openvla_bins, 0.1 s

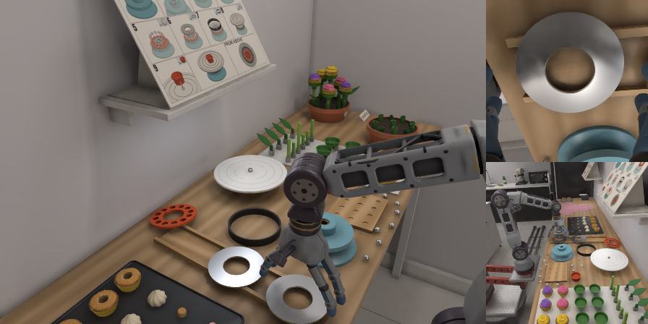R 118 253 787, 2 88 47, -76 -29 58, 126, tips 18 -80 143, 18 80 143, -18 82 143, -18 -81 143. Camera 652, -2 -88 -47

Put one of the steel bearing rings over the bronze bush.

127 129 128 128 128 128 255 128 128 128 128 128 128 128 127 129 128 128 128
